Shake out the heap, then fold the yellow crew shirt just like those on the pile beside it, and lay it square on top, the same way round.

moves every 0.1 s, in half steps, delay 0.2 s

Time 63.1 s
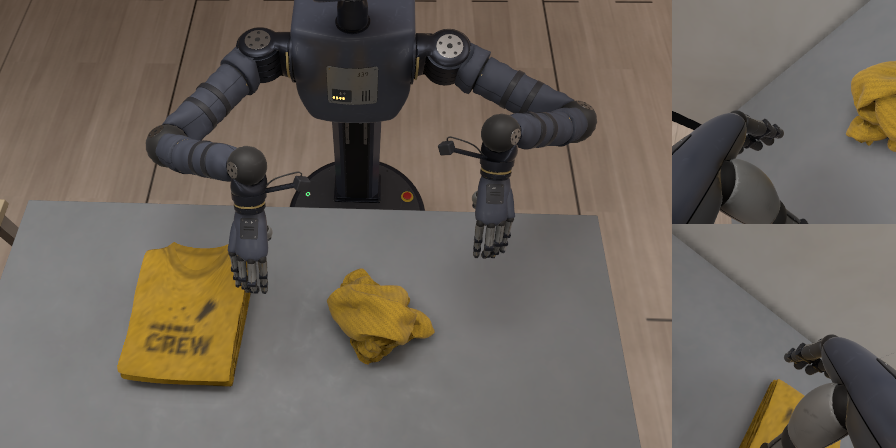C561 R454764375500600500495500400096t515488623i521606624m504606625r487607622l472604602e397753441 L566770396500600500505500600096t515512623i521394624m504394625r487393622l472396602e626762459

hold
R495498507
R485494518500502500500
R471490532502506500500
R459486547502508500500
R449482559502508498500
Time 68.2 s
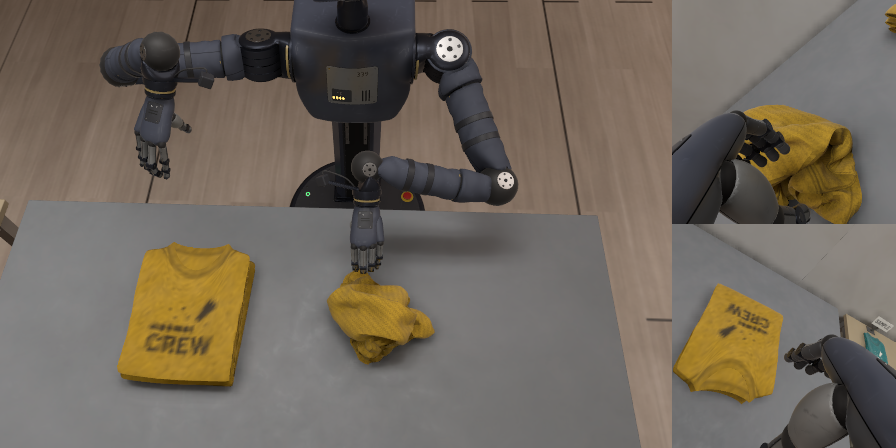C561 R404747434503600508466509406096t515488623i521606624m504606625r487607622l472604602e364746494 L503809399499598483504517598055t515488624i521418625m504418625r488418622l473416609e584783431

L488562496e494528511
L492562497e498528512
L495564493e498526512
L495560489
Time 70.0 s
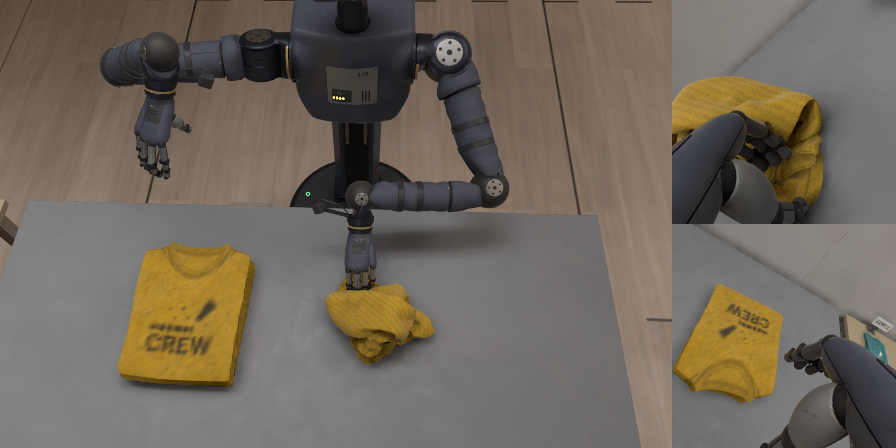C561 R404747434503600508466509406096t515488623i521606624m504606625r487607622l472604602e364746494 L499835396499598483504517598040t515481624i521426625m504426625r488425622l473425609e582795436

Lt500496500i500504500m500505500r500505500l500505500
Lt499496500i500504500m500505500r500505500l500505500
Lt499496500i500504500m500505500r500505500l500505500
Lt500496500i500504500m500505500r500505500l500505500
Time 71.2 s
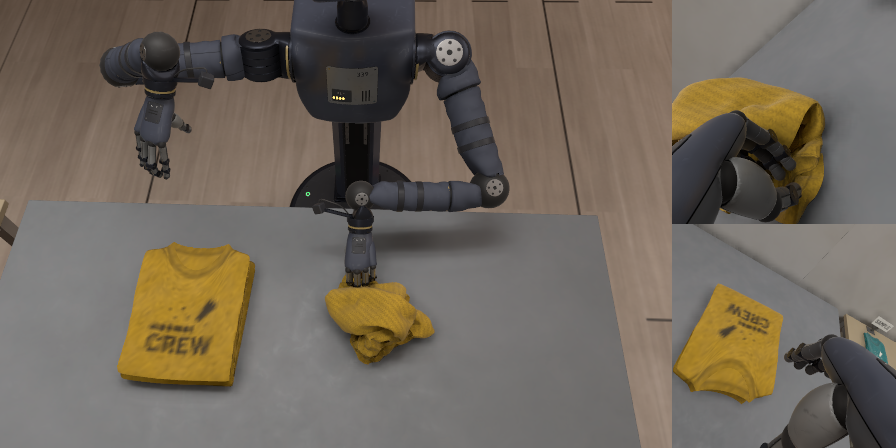C561 R404747434503600508466509406096t515488623i521606624m504606625r487607622l472604602e364746494 L499835396499598483504517598009t515466624i521440625m504444626r488444622l472443609e582795436

Lt500495500i500505500m500506500r500506499l500505500
Lt500495500i500505500m500505500
Lt500494500i500505500
Lt500494500i500506499r500501500
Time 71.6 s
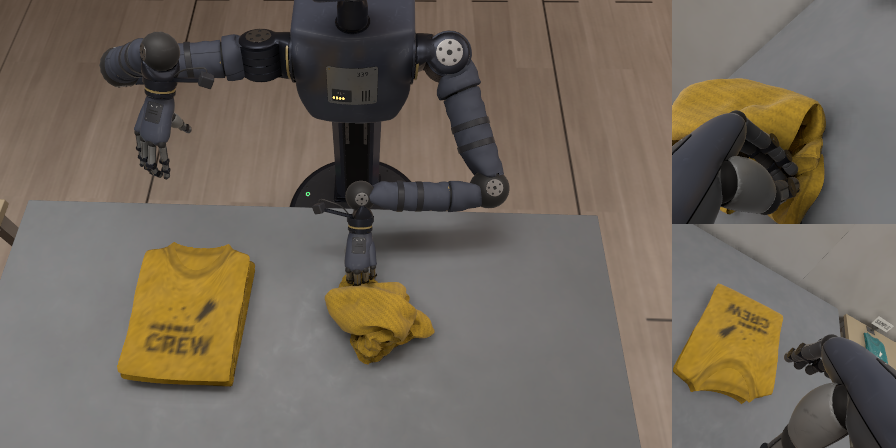C561 R404747434503600508466509406096t515488623i521606624m504606625r487607622l472604602e364746494 L499835396499598483504517598000t515460625i521446626m504451625r488451622l472449609e582795436

Lt500493499
Lt501485494i499509497m500505498
Lt503471488i498516493m501508496
Lt504464483i498520491m501510494
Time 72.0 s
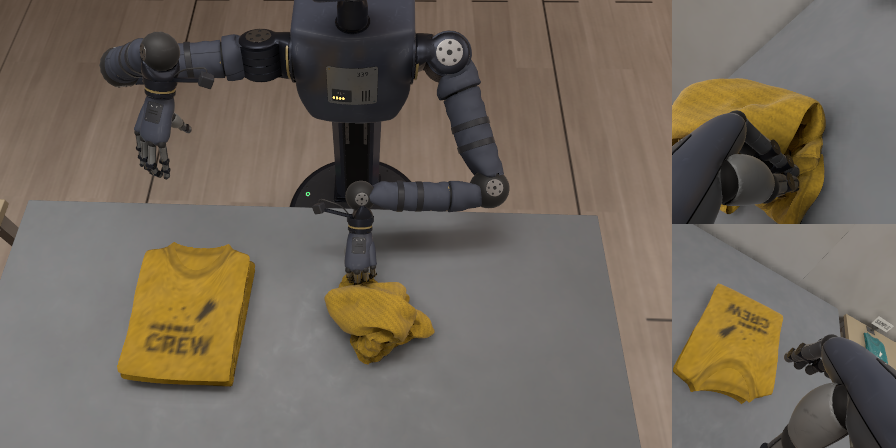C561 R404747434503600508466509406096t515488623i521606624m504606625r487607622l472604602e364746494 L499835396499598483504517598000t515459626i521449626m504452626r488453621l472451609e582795436

Lt504466484
hold
hold
hold
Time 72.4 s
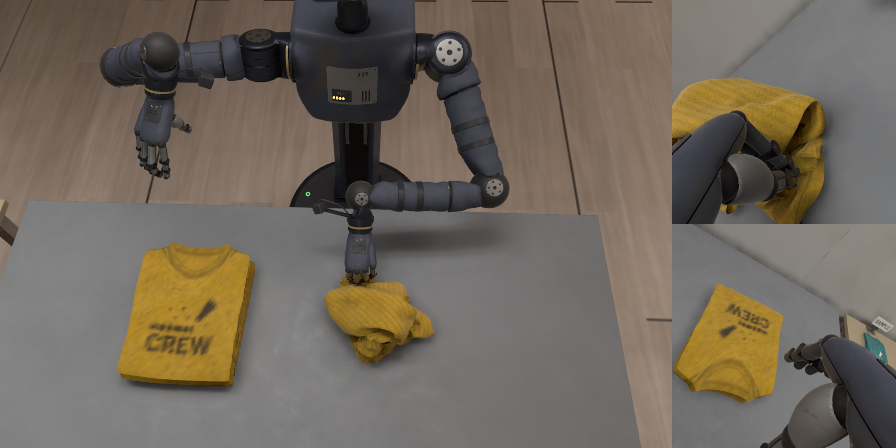C561 R404747434503600508466509406096t515488623i521606624m504606625r487607622l472604602e364746494 L499835396499598483504517598000t515455625i521449626m506453626r488453621l472451609e582795436

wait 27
L500496500504500499500
L500490500510500499500t502477490i499511496m498504497r499495501l499495501
L500488500512500500500t500503499i500493501m498487501r498479503l497482503
L502488500510500499500t500524501i501472501m499468501r499470502l499468501
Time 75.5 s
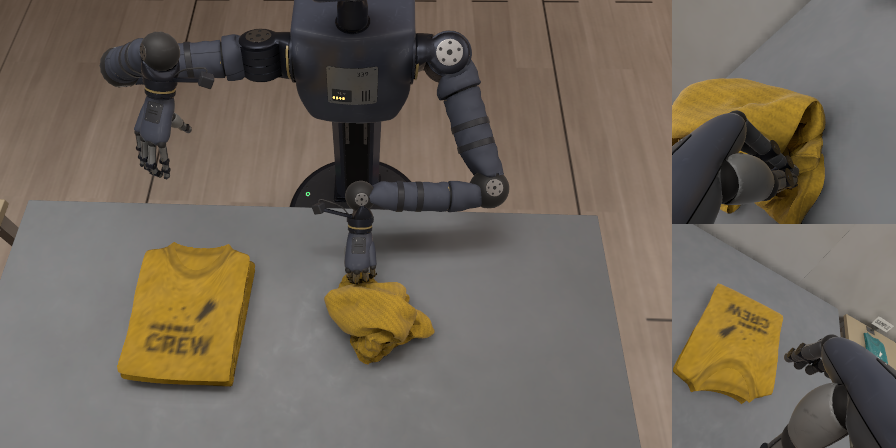C561 R405747434503600508466509406096t515488623i521606624m504606625r487607622l472604602e364746494 L499834396500599485504515599000t515455625i521448626m507453626r488453621l472451609e582794436

Lt500535500i501472500m499466500r500472500l502469499
L500498502502500500500t500531500i500477499m499476499r502484498
Lt500518499i500487498m499489499r501492498l502491498
L500500500t500507499r501494499
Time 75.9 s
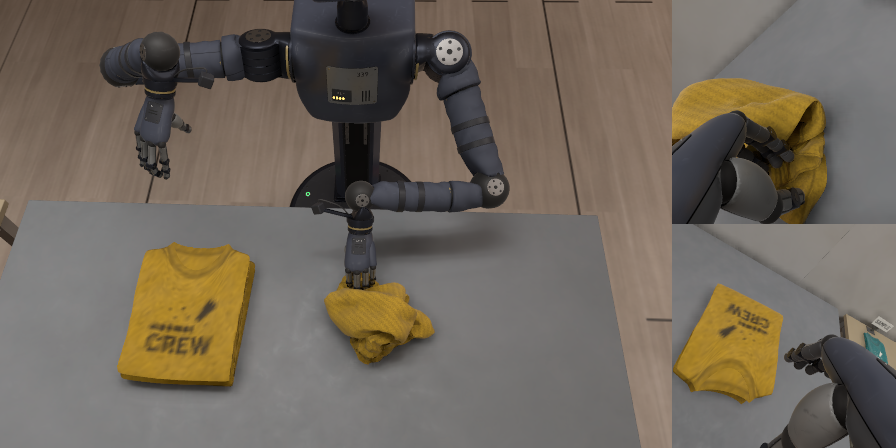C561 R404747434503600508466509406096t515488623i521606624m504606625r487607622l472604602e364746494 L499832397500600491504509599041t515479626i522424627m505423626r486423623l471419611e581793435

Li500497499
hold
Lm500499500
hold
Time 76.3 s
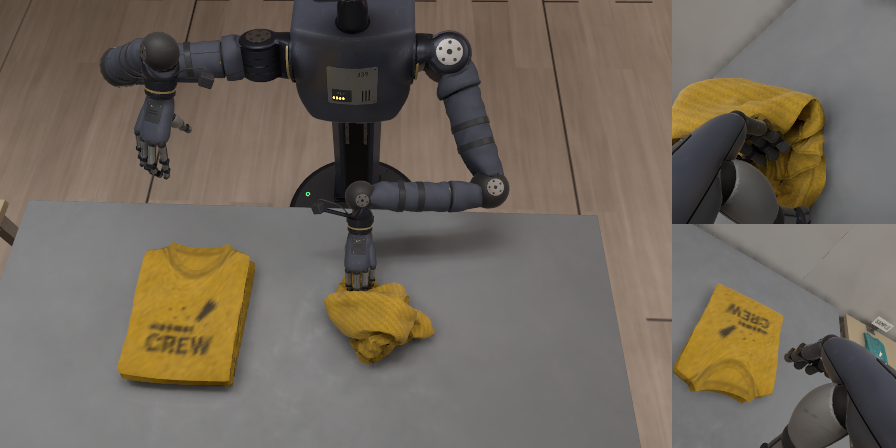C561 R405747434503600508466509406096t515488623i521606624m504606625r487607622l472604602e364746494 L499832397500600491504509600059t515490624i521416626m504416626r488416622l472413609e581793435

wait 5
L500510500504500501500
L500520498506500499500
L500522498508500499500
L500522500508500499500
L500522498506500501500
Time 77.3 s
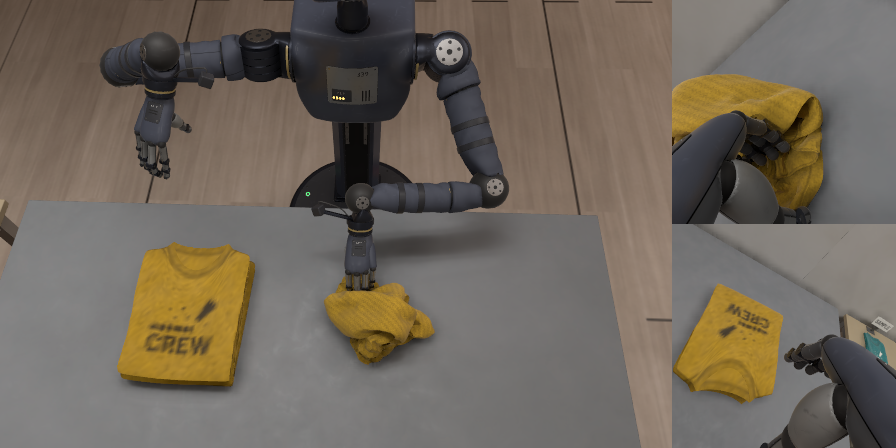C561 R405747434503600508466509406096t515488623i521606624m504606625r487607622l472604602e364746494 L499834397500600493504507600060t515491624i521416626m504416626r488415622l472413609e581794435

L500520498506500501500e500498500
L502514500506500499500
Lm500499500
Lr500499500
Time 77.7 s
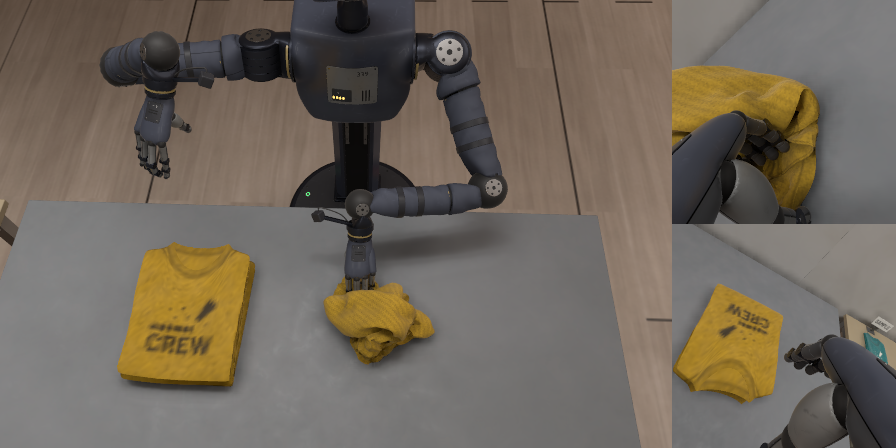C561 R405747434503600508466509406096t515488623i521606624m504606625r487607622l472604602e364746494 L499838396500600498504502600059t515491624i521416626m504416625r488416622l472413609e581794435

Lm500499501
hold
hold
hold
Li499500499
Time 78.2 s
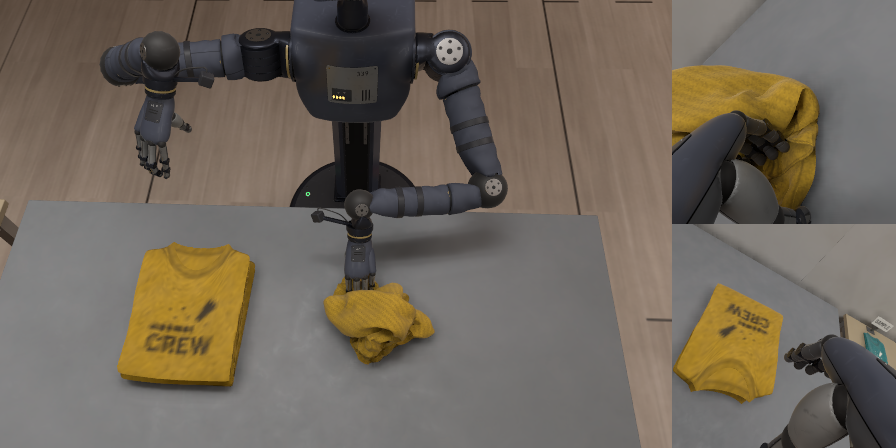C561 R405747434503600508466509406096t515488623i521606624m504606625r487607622l472604602e364746494 L499838396501600498504502600060t515491624i521416626m504416625r487415622l472413609e580794435

Lm500498501
hold
Lm500498502
hold
Li500500501
Li501500501
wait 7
Lm500497501
hold
hold
hold
hold
hold
Li500500499
hold
hold
hold
hold
hold
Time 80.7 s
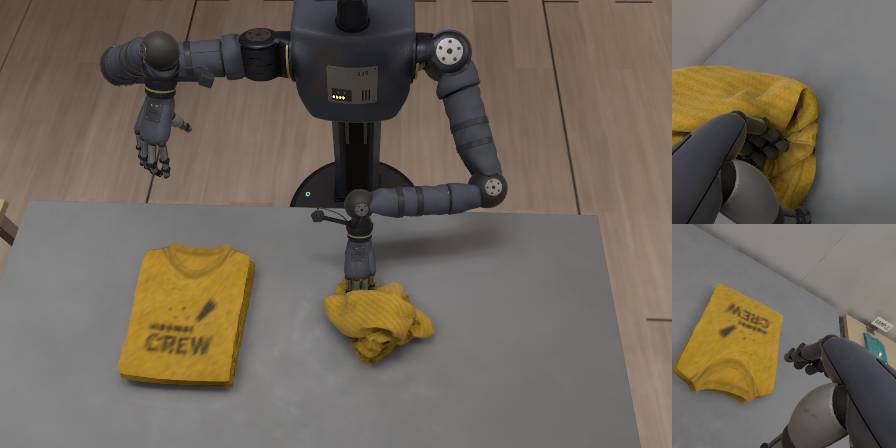C561 R405747434503600508466509406096t515488623i521606624m504606625r487607622l472604602e364746494 L499838396501600498504502600060t515491624i521415625m504416625r487415622l472413609e580794435

Li499500501
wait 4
Li501500500
hold
Lt500496500i501502500m500502501r500503500l500503500
Lt500495500i500504500m500505500r500505500l500505500
Lt500495500i500504500m500505500r500505500
Lt500496500i500505500m500505500r500505500l500504500
Lt500496500i500505500m500505500r500505500l500505500
Lt500496500i500505500r500505500
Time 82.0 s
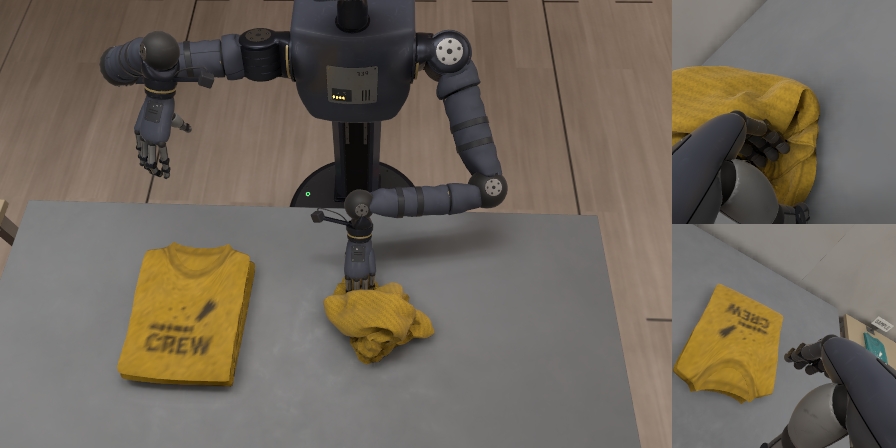C561 R404747434503600508466509406096t515488623i521606624m504606625r487607622l472604602e364746494 L499838396500600498505502600053t515487624i521418626m504418625r487419621l472418609e580794435

Lt500496500i500505500m500504501r500505500l500505500
Lt500496500i500506500m500504501r500505500l500505500
Lt500496500i500506500m500504501r500505500l500505500
Lt500496500i500506500m500504501r500505500l500505500
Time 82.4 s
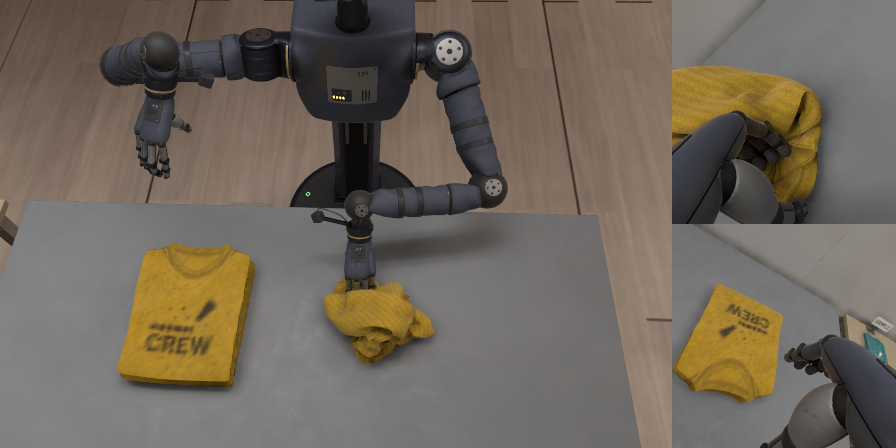C561 R404747434503600508466509406096t515488623i521606624m504606625r487607622l472604602e364746494 L499838396500600498505502600045t515482624i521423626m504422625r487424621l472423609e580794435

Lt500496500i500506500m500504501r500505500l500505500
Lt500496500i500507500m500504501r500505500l500505500
Lt500496500i500507499m500504500r500505500l500505500
Lt500496500i500508499m500504500r500505500l500505500
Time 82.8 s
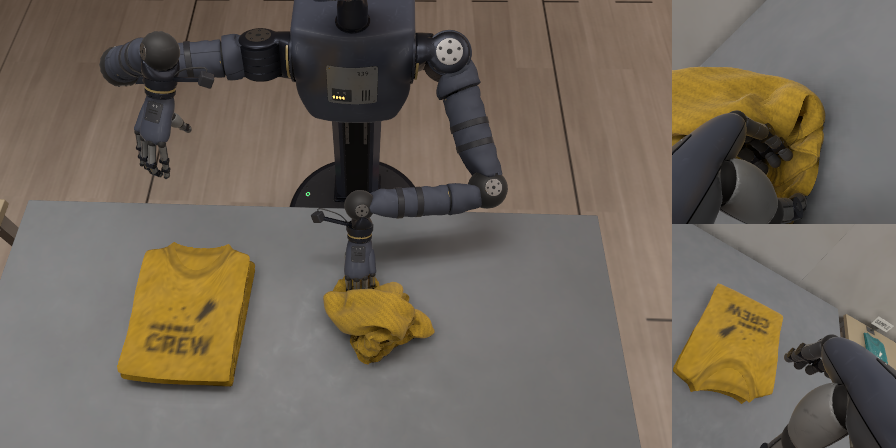C561 R404747434503600508466509406096t515488623i521606624m504606625r487607622l472604602e364746494 L499838396500600498505502600035t515478624i521428626m504427625r487429621l472429609e580794435

Lt500495500i500507500m500504501r500505500l500505500
Lt500495500i500506500m500503501r500505500l500506500
Lt500495500i500506500m500503501r500505500l500506500
Lt500495500i500508499m500504501r500505500l500506500
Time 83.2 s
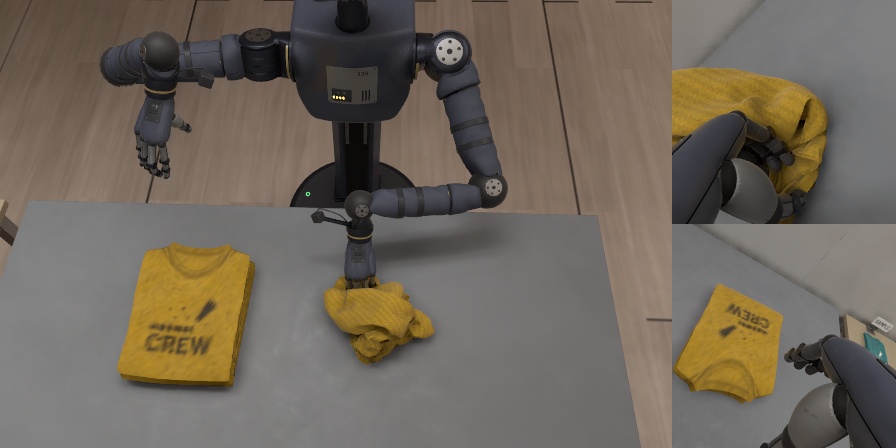C561 R404747434503600508466509406096t515488623i521606624m504606625r487607622l472604602e364746494 L499838396500600499505501600024t515473625i521435626m504433624r487435622l472436609e580794435

Lt500495500i500508499r500505500l501506500
Lt500494500i500508499m500504501r500505500l501506500
Lt500494499i500507499m500504500r500505500l500506500
Lt500493499i500507499m500504500r500506500l500506500
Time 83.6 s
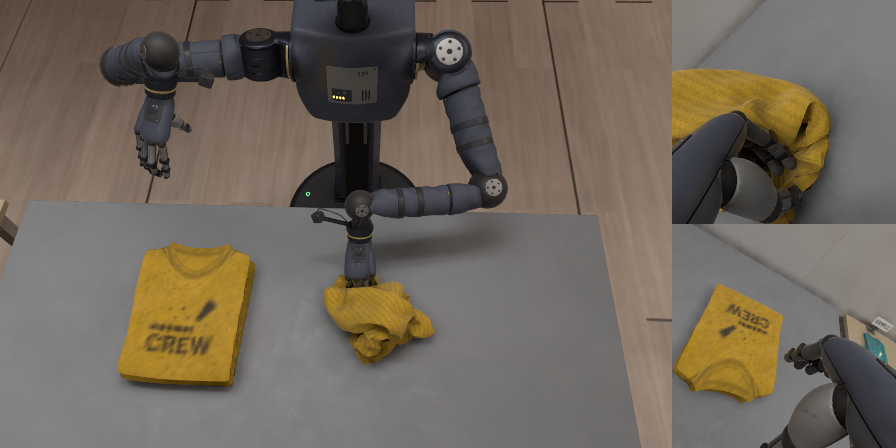C561 R405747434503600508466509406096t515488623i521606624m504606625r487607622l472604602e364746494 L499838396500600499504501600014t515469625i521440626m504438625r487441622l472443609e580794435

Lt500493499i500507499m500504500r500506500
Lm500503501r500506500
Lt500498499i499502499m500503501r500506499
Lm500504500r500505499
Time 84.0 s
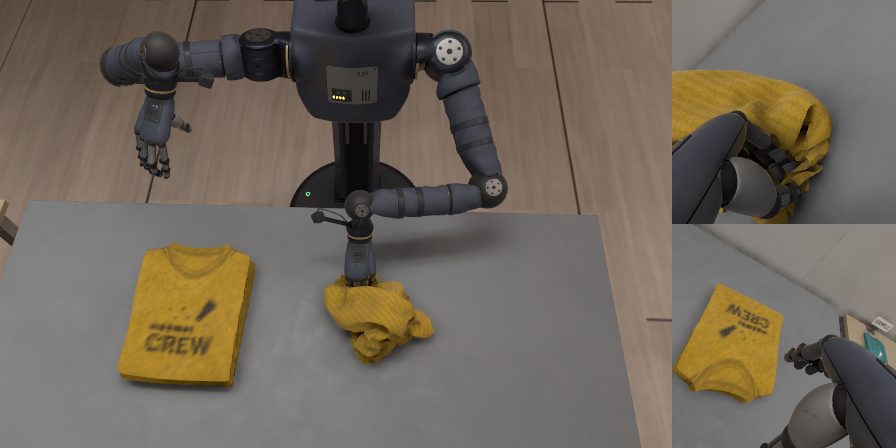C561 R404747434503600508466509406096t515488623i521606624m504606625r487607622l472604602e364746494 L499838396500600499504501600006t515465625i522445626m504442624r487447622l472450610e580794435

Lt500491497i499505498m500500499r500501499l500498500
Lt502478493i499511496m500502498
Lt503468487i499517493m500505497
Lt504467485i498518492m500506498
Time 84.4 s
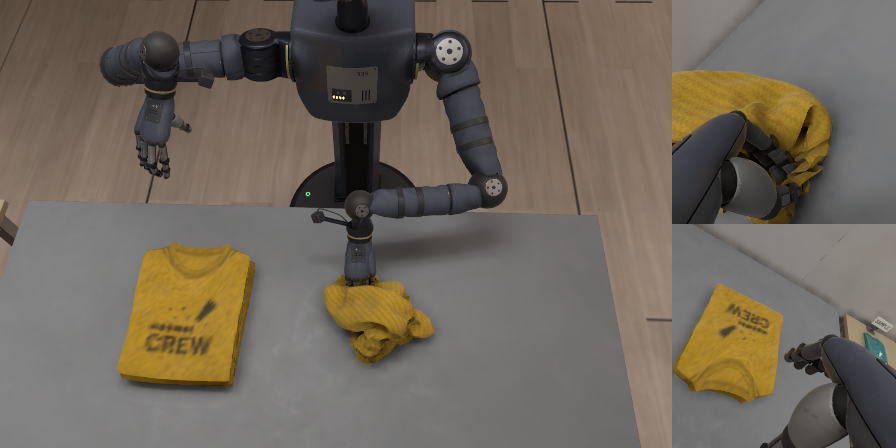C561 R404747434503600508466509406096t515488623i521606624m504606625r487607622l472604602e364746494 L499838396500600499505501600005t515466625i521447626m504445625r487452622l473451609e580794435

Li497518492
Lt504472486i493515493
L502506500i494516493r501501500
Li497518492
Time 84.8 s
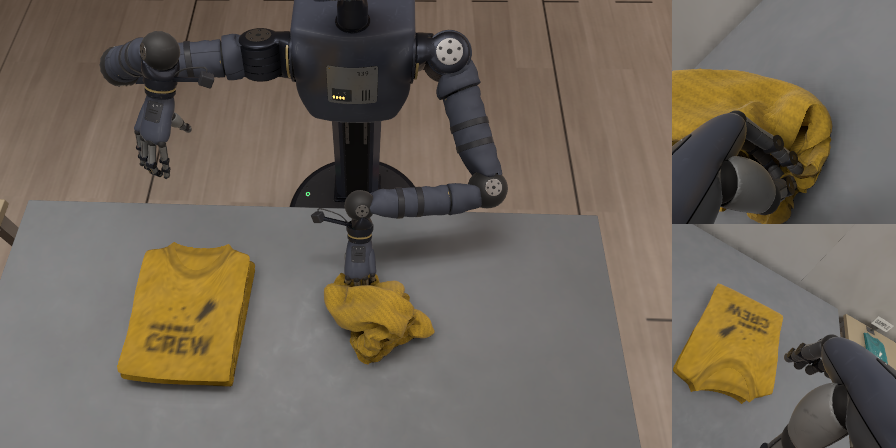C561 R404747434503600508466509406096t515488623i521606624m504606625r487607622l472604602e364746494 L499838396500600499505501600000t514458623i526449625m504446623r487450621l472449609e580794435

hold
Lr500501500l500501500
hold
hold
